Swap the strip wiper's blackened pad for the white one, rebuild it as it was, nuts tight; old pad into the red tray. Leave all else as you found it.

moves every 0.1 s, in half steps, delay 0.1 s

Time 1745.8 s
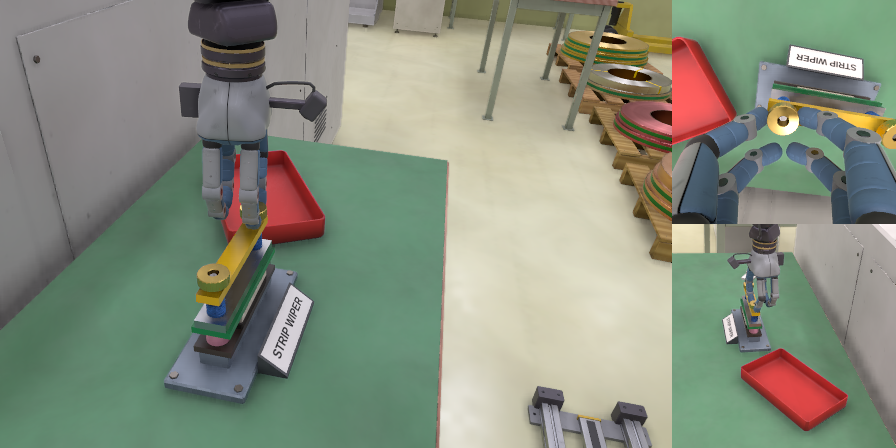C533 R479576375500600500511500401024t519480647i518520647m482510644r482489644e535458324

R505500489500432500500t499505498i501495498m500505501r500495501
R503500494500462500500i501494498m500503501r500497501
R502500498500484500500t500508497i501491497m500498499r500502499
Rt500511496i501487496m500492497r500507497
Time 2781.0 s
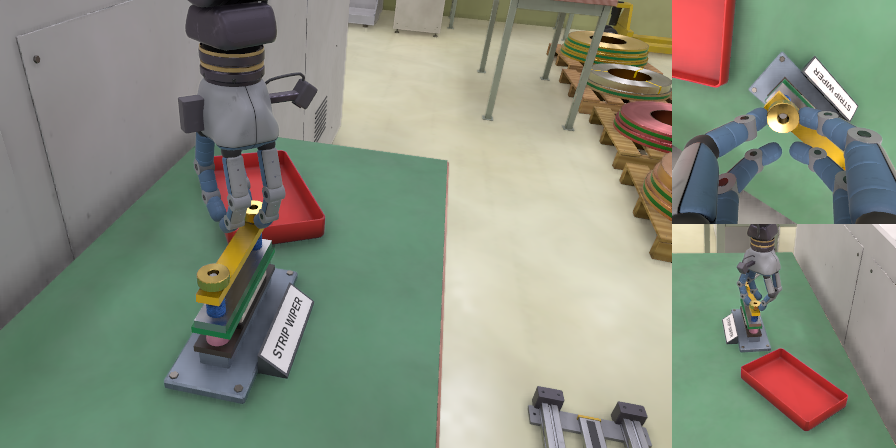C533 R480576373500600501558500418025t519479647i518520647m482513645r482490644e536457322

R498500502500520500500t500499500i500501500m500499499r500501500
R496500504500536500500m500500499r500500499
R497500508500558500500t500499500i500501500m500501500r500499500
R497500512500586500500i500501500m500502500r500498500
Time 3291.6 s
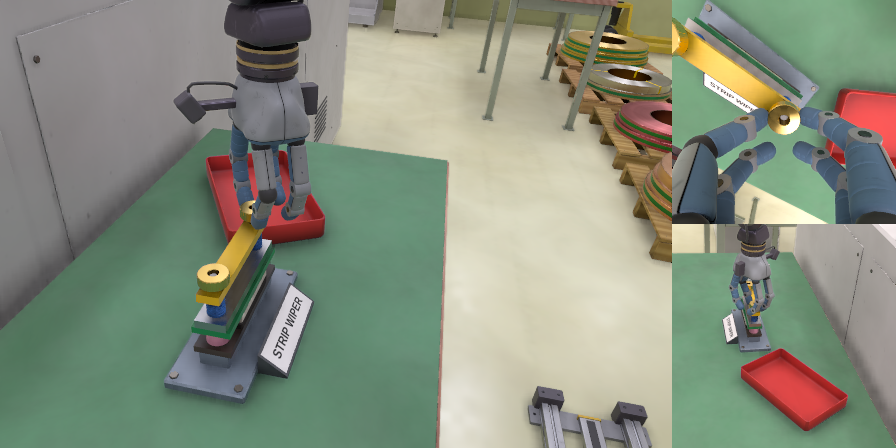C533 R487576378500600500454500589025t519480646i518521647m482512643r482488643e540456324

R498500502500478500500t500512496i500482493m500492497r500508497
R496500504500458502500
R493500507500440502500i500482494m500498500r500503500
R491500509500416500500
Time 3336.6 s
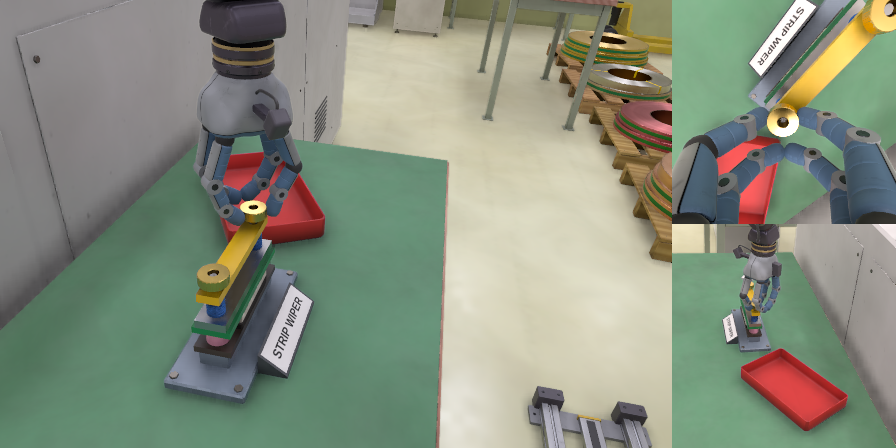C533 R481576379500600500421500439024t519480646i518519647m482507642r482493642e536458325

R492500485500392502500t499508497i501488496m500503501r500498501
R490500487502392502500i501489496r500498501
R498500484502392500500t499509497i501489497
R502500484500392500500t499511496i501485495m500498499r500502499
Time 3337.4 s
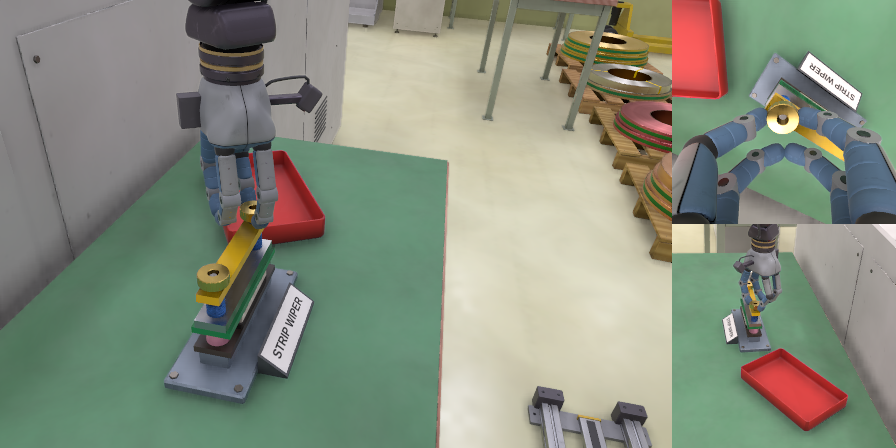C533 R479576373500600500553500415024t519480647i518520646m482507642r482493642e536457322

Rt500510496i501485495m500501500r500499500
Rt500509497i501487496m500502501r500498501
Ri501488496m500503501r500498501
R500500500500504500500t499504498i501494498m500501500r500499500
R500500502500508500500t500501500i500499500m500499500r500501500
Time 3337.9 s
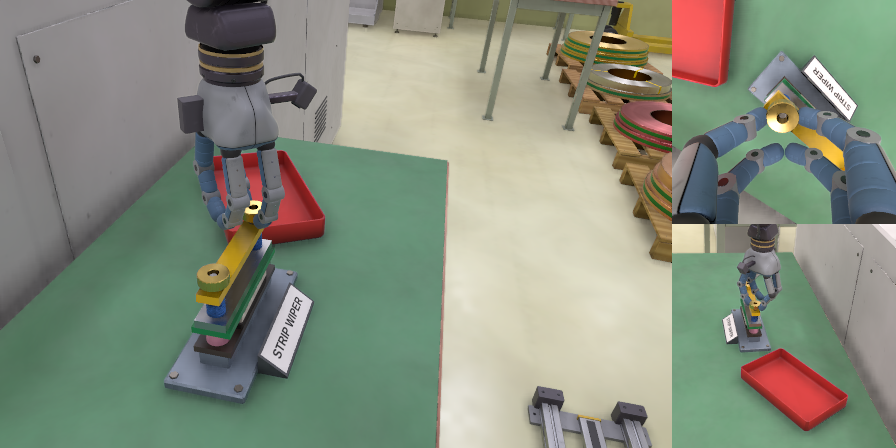C533 R479576373500600500558500418024t519479647i518519647m482509643r482491643e536457322

R498500504500520500500t500499500i500501500r500501499
R498500504500534500500m500500499r500500499
R497500508500558500500t500499500i500501500m500501500r500499500
R497500512500588500500m500502500r500498501
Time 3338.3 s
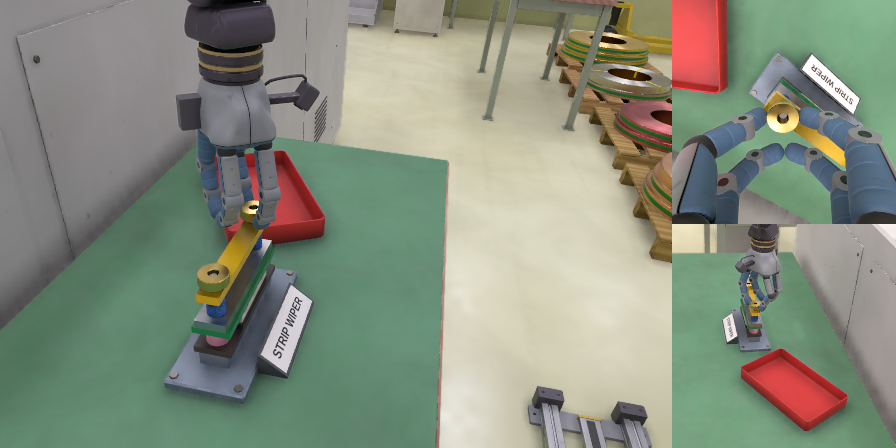C533 R479576374500600500546500411028t519478647i518521647m482508642r482492642e536457323

R498500516498608500500t500496500i500505500m500506501r500494501
R500500518498614500500t500493500i500507500m500515503r500485503
R504500518498616500500m500516503r500484503
R508500515500616500500t499497500m500513503r500487503
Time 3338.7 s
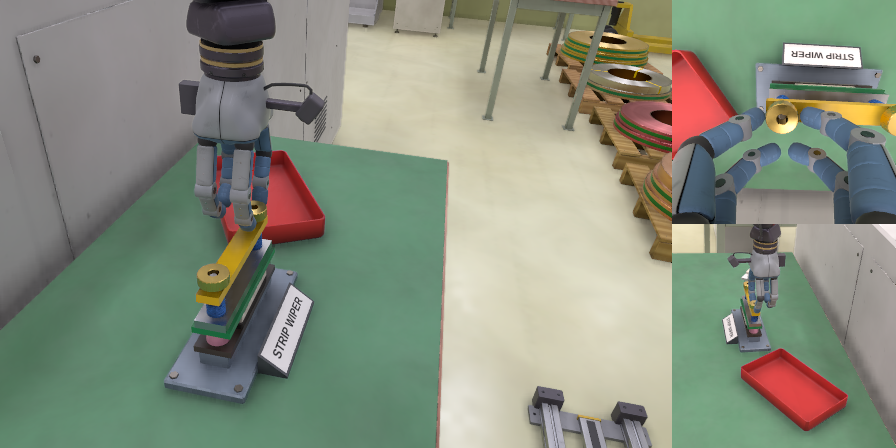C533 R479576377500600500470500405038t519472647i518526647m482517644r482483644e535458325

R512500515500616500500t499501500i500501500m500508502r500492502
R514500513500616500500
R517500508498616500500
R517500504498616500500
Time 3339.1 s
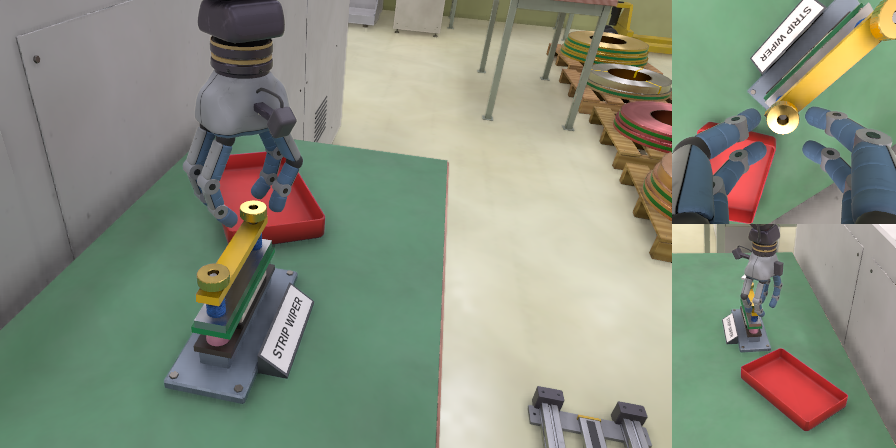C533 R481576380500600501410500457041t518472647i518528647m482527646r482473647e537458326

R518502502498616498500m500501500r500499500
R516502498498616498500
R515500494500616500500
R515500490500616500500
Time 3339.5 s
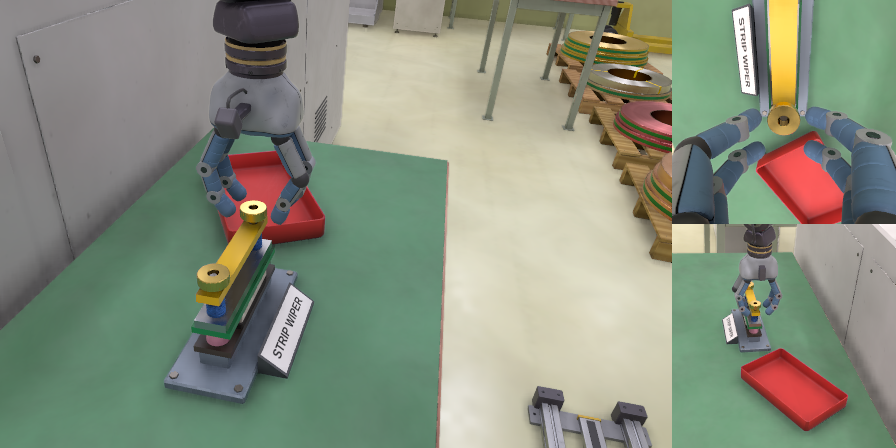C533 R485576380500600500407500536040t518472647i518528647m482528647r482472647e538457325

R515500488500616500500
R511500487498616500500
R506500485498616500500
R504500483498616500500
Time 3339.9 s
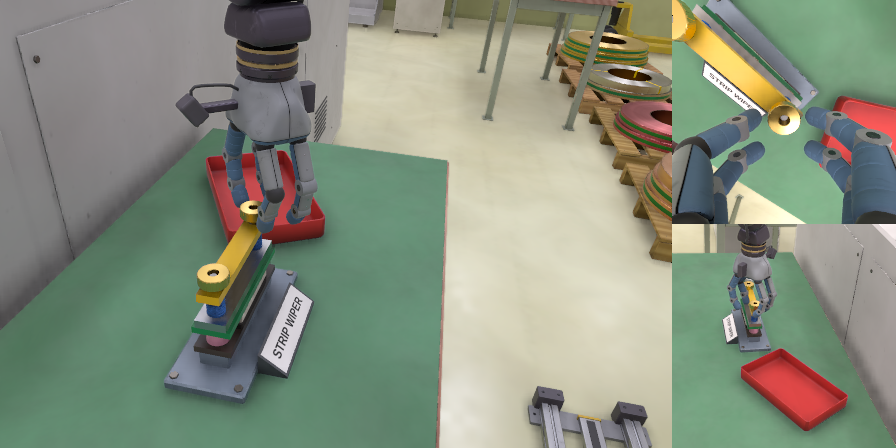C533 R487576378500600500453500588040t518472647i518528647m482528647r482472647e540456324

R500500482500616500500
R498500482500616498500
R494500485498616498500
R490500485498616500500
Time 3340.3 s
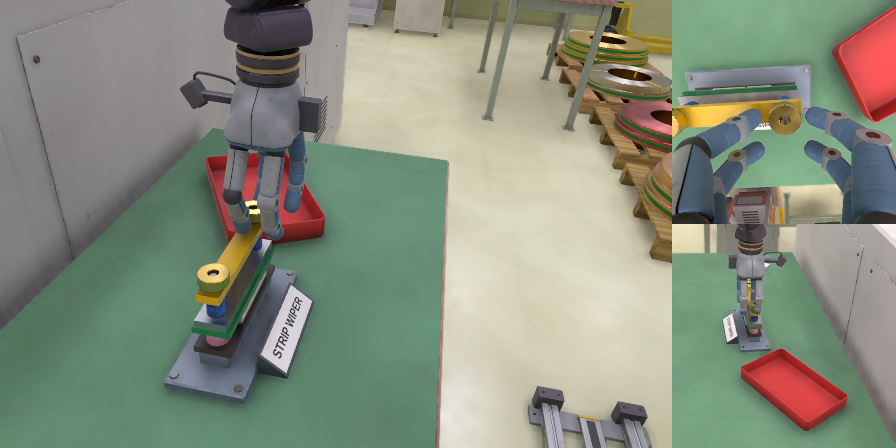C533 R487576374500600500531500595040t518472647i518528647m482528647r482472647e540455322

R486500487500616500500
R485500490500616500500
R483500494498616500500
R483500496498616500500
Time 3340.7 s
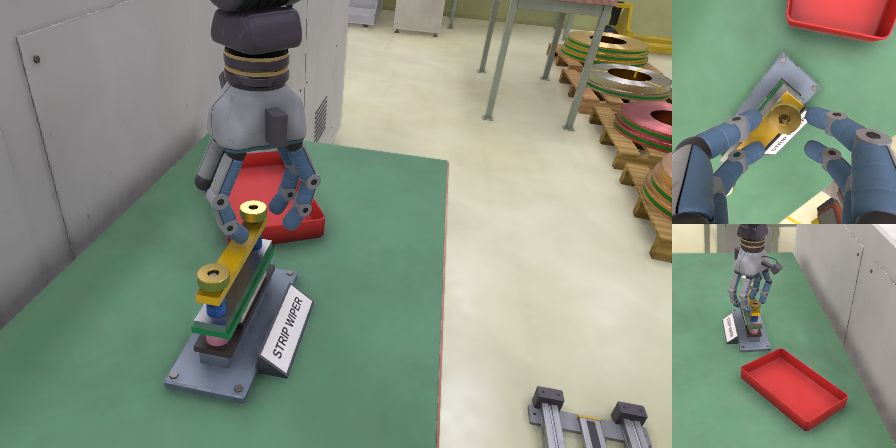C533 R485576372500600500594500533040t518472647i518528647m482528647r482472647e539455321

R482500500500616500500
R482500504500616500500
R487502506500592500500
R494500503498548500500
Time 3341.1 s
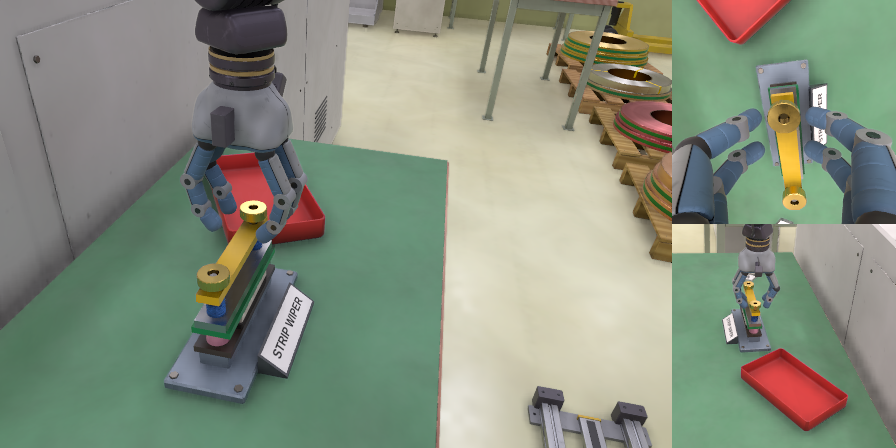C533 R482576372500600500593500464040t518472647i518528647m482528647r482472647e537456321

hold
R500500500500502500500
hold
hold
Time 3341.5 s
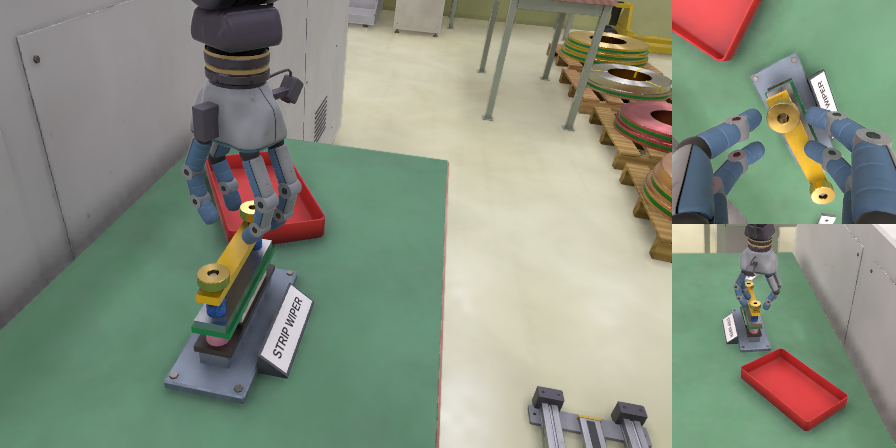C533 R481576372500600500583500444040t518472647i518528647m482528647r482472647e537456322

hold
Rt500505500i500496500m500497500r500504500
Rt500506500i500494500m500493500r500505500
Rt500506500m500495500r500505500
Rt500506500i500494500m500495500r500505500
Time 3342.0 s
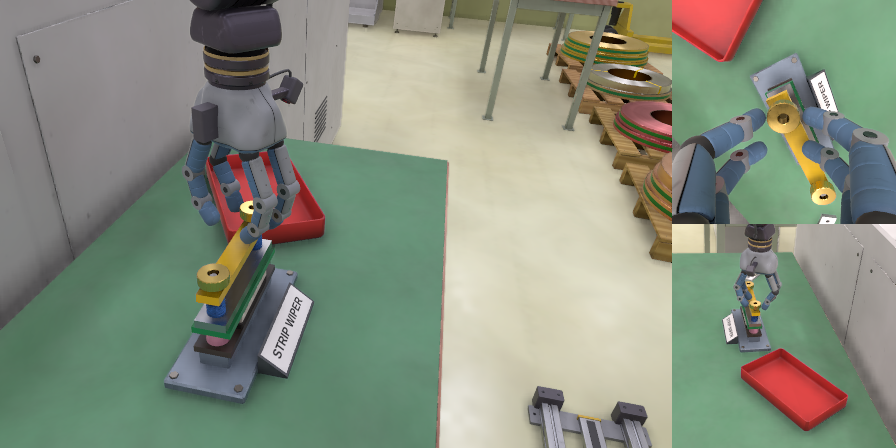C533 R481576372500600500583500444030t518477647i518524647m482523647r482476647e537456322

Ri500494500m500495500r500505500
Rt500502499i500498499m500499500r500501500
Rt500506498i500492497m500494498r500506498
Rt500510496i500486495m500489496r500511496
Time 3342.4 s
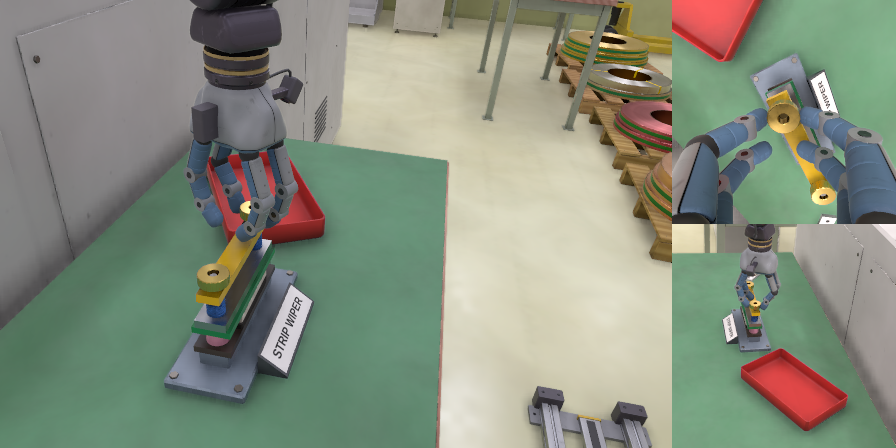C533 R481576372500600500583500444026t518479647i518522647m482520646r482480646e537456322

Rt500513495i500483493m500485494r500515494
Ri500483494m500489496r500511496
R502500500500494500500t500513496i500482494m500493498r500507498
R502500500500486500500
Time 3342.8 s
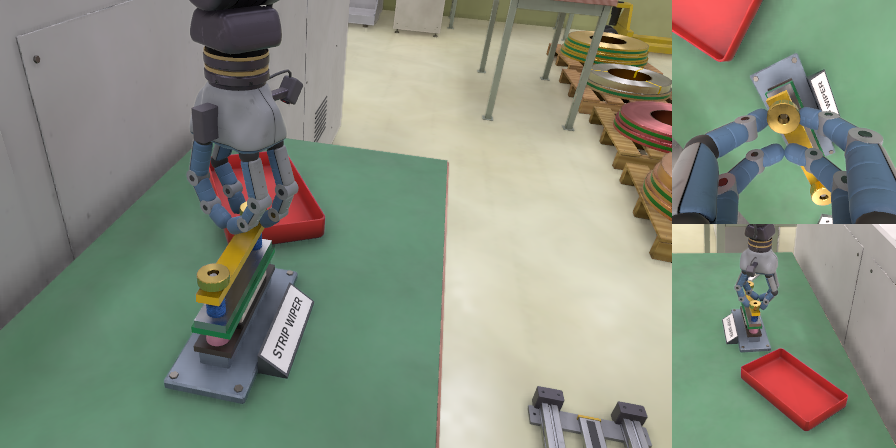C533 R481576372500600500583500445024t518480646i518520646m482507641r482493641e537456322

R506498497500470500500m500498500
R508498497500450500500t500512496i500484495m500499500r500501500
R512500497500426500500t500509497i500487496m500503501r500497501
R514500498502402500500t500508498i500491498m500505502r500495502
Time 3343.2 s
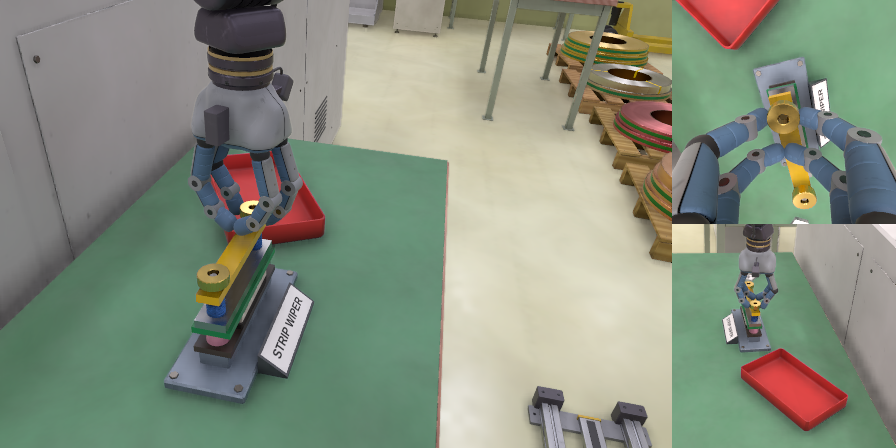C533 R482576372500600500597500476024t519480647i518520647m482507642r482493642e538456321

R516500500502386500500t500506498i500493498m500507502r500493502
R518500502502382500500t499505498i500494498m500507502r500493502
R517500506500382500500m500506502r500494502
R515498510500382500500i500492498m500502501r500498501
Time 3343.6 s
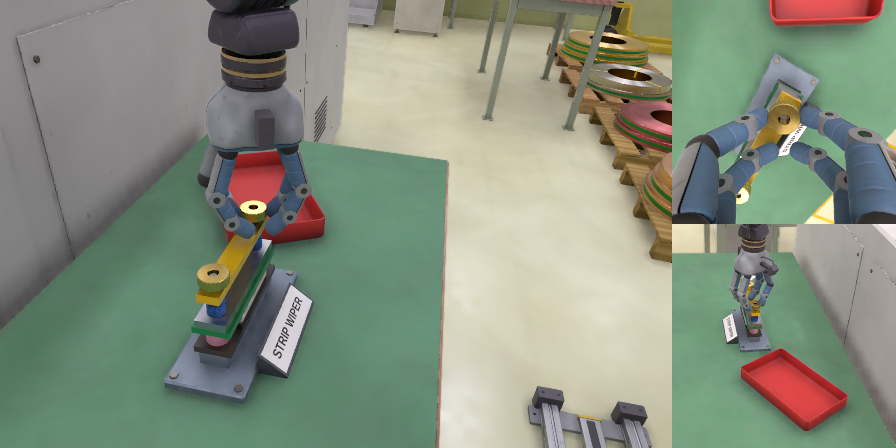C533 R486576372500600500585500553025t519480647i518521647m482515645r482485645e539455321

R512500515500380500500t500508497i500489496m500497499r500503499
R508500515502380502500t500510497i501485495m500492497r500508497
R506500515502382500500t500511497
R502498518502382500500t500511497i501484495m500494498r500506498
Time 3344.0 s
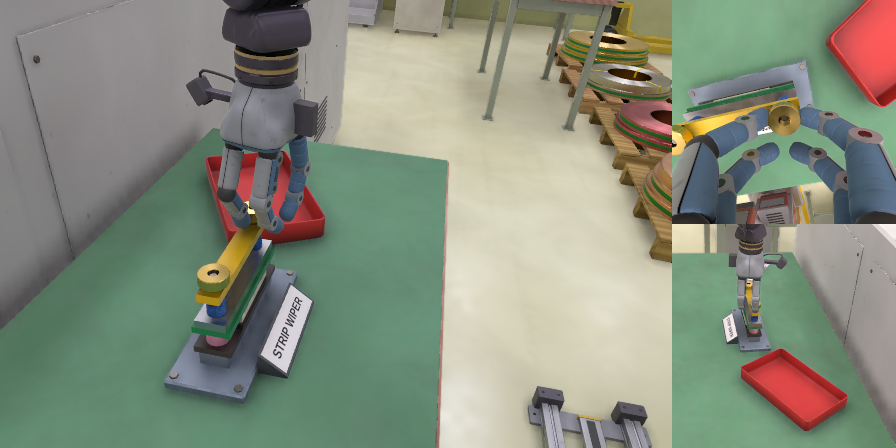C533 R488576374500600500528500596024t519481646i518521647m482511643r482489643e540455322

R498500518500380500500t499511496i501483494m500496499r500504499
R498500516500380500500t499510496i501485495m500499500r500501500
R492500515500382500500t499508497i501489496m500504501r500496501
R489500513502382500500t499506498i501491497m500506502r500494502
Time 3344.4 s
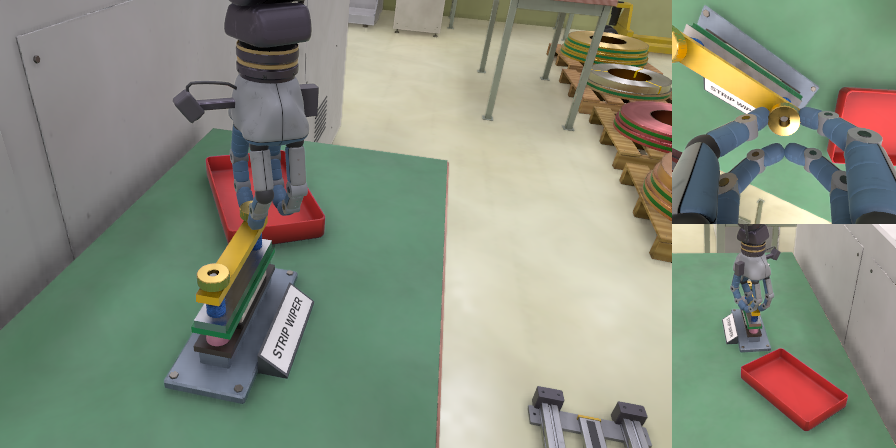C533 R486576378500600500440500580024t520481647i518521647m482508643r482492643e539456324

R489500513502380500500t499504498i501493498m500507502r500493502
R485500510502380500500t499504499i501493498
R483500506500380500500t499507498i502489497m500499500r500501500
R480500500500382500500t499509497i502488496m500497499
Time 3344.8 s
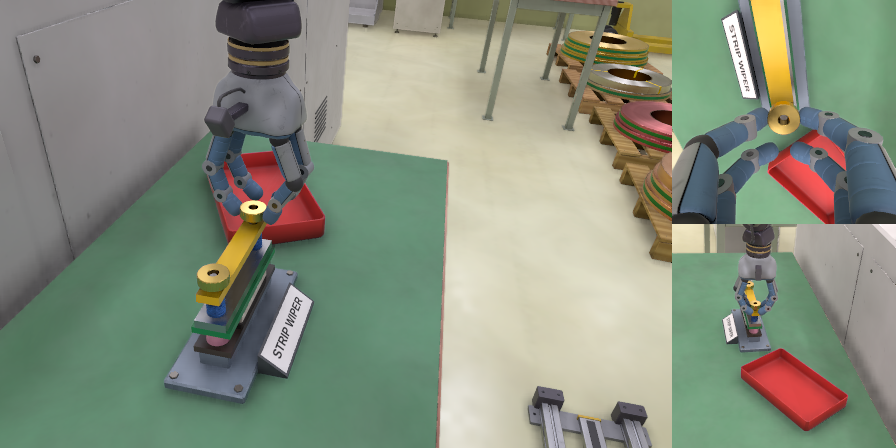C533 R484576380500600500401500510025t519480647i518521647m482514644r482486644e537458326

R482500498502382502500t499509497i502489496
R483500496502382502500t499510497i502489496m500497499r500503499
R485498490500380500500t499508497i502491497m500501500r500499500
R485498490500380500500t499509497i502490497m500501500r500500499
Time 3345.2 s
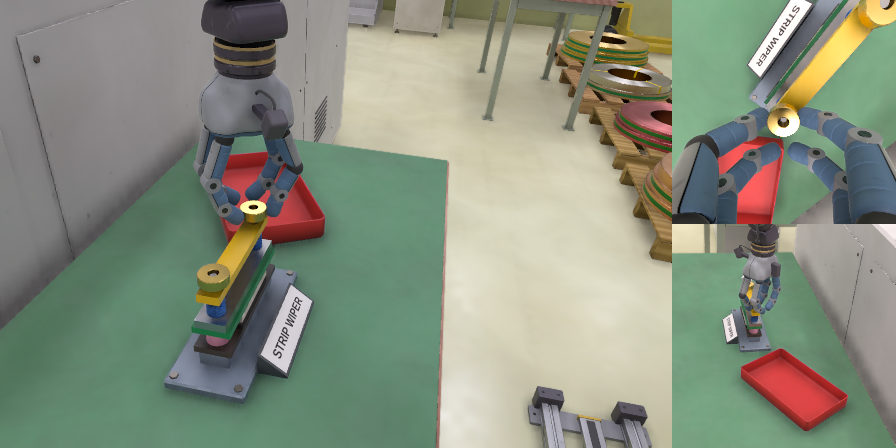C533 R481576379500600500425500434024t519480647i518520646m482511643r482489644e536458325

R488500483502382500500t499507498i502492498m500503501r500498501
R490500483502382502500t499508497i502490497m500500501r500500501
R496500480500380500500t500510496i502488496m500497499r500502499
R500500482500380500500t500512496i502487496m500495498r500504498
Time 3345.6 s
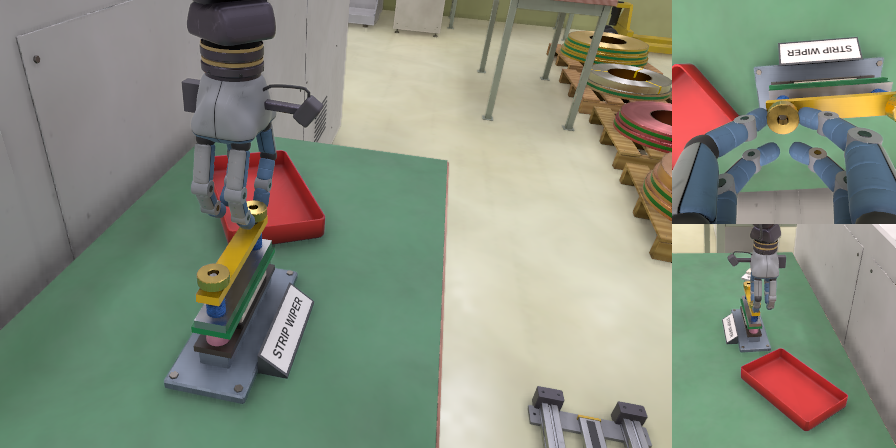C533 R479576376500600500498500400025t519479647i518520646m482512644r482488644e535458324

R502500482500394502500t500513496i502486496m500495498r500505498
R504500485500416502500t499511497i502487496m500499500r500501500
R503500492500446500500t499512496i503486495m500499499r500501499
R499500494500474500500t499511496i503487496m500501500r500499500
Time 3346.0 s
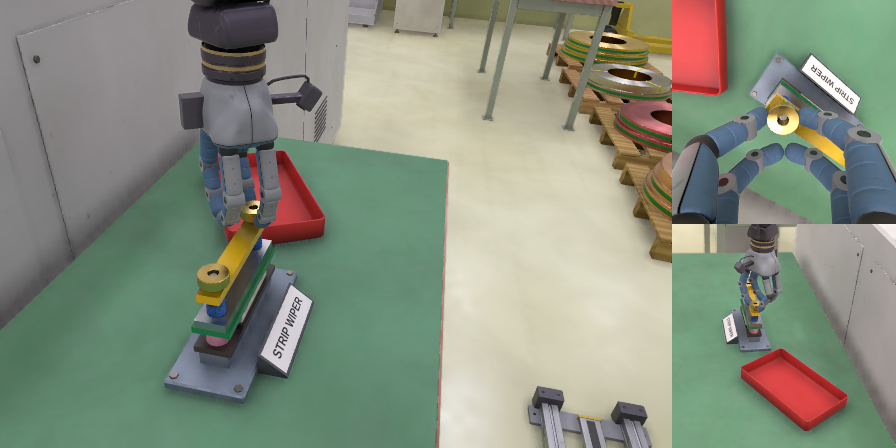C533 R480576373500600500555500417024t519480647i518520646m482508643r482492643e536457322

R502500498500492500500t499509497i503490497m500503501r500498501
Rt499508497i503491497m500504502r500496502
R500500500i503492498
R500500500500504500500t500504499i502496499m500501500r500499500
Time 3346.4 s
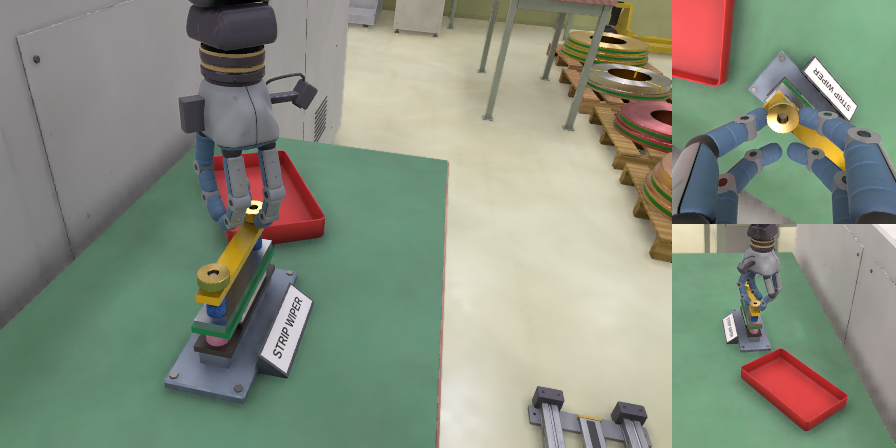C533 R480576373500600500558500419024t519479647i518520646m482511644r482489643e536457322

R498500500500510500500t501500500i500499500m500498499r500502499
R498500502500520500500i500501500
R498500504500534500500t500499500m500499499r500501499
R497500508500560500500i500501500m500501500r500499500
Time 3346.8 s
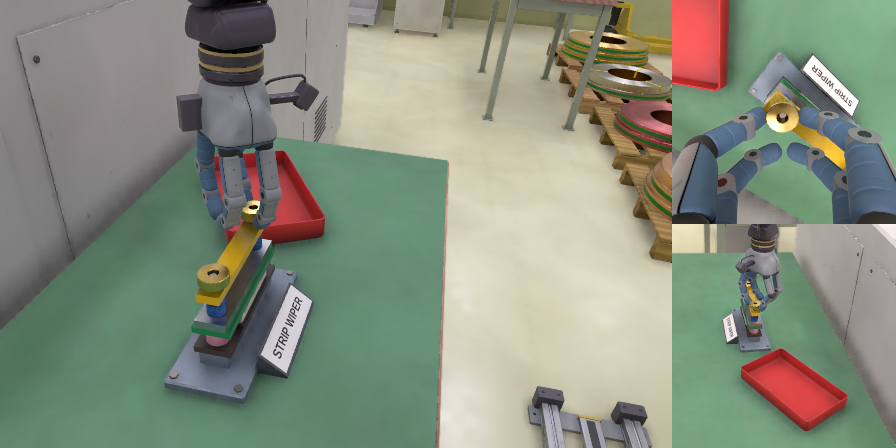C533 R479576374500600500547500412028t519478647i518521647m482510643r482490643e536457322

R498500514500588500500t500499500i500501500m500502500r500498500
R498500516498608500500t500496500i500505500m500506501r500494501
R502500518498614500500t500493499i500507500m500513502r500487502
R504500518498616500500t499495499m500514503r500486503
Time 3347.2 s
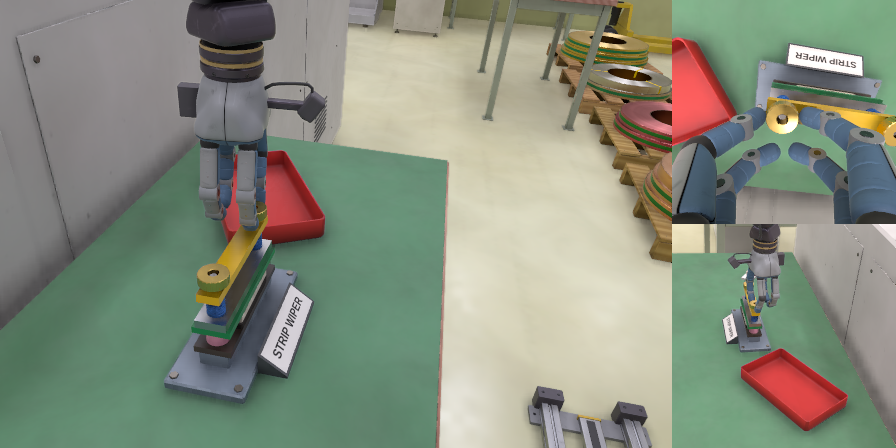C533 R479576377500600500480500402035t519473647i518525647m482515644r482485644e535458324

R508500515500616498500i500503500m500512503r500488503
R512500513500616498500t499501500
R514502513498616500500t500501500m500504501r500496501
R515500510498616500500
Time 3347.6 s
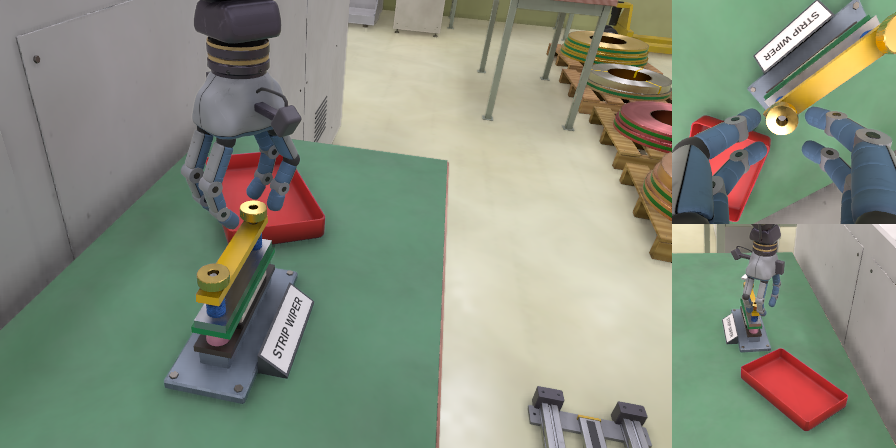C533 R481576379500600500421500439040t518472647i518528647m482526646r482474646e536458325

R517500504500616500500
R518500500500616500500m500501500
R518500498500616500500
R516500496498616500500
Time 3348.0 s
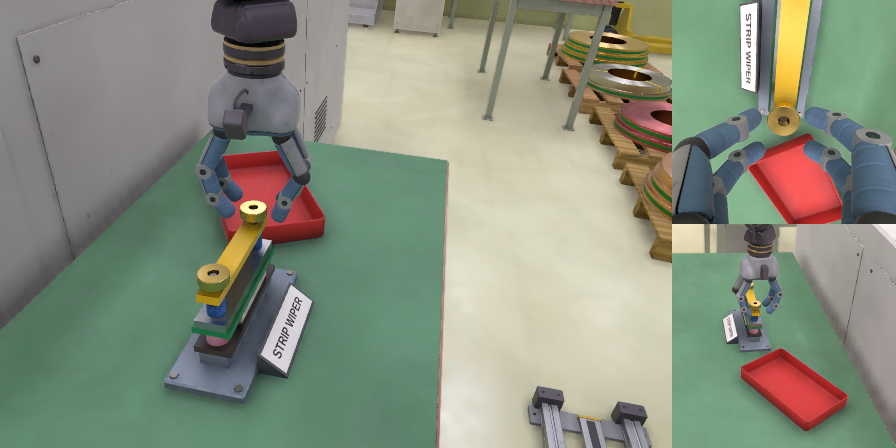C533 R484576380500600500403500526040t518472647i518528647m482528647r482473647e538457325

R515500492498616500500
R513500488498616500500
R511500487500616500500
R507500487500592498500
